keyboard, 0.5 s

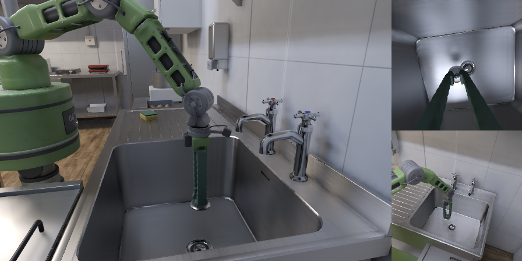R 8 461 697, 0 100 0, 19 0 -98, 18. Camera 1237, 0 31 95, 100 1 0

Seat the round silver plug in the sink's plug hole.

> a3 f55 s44 x18
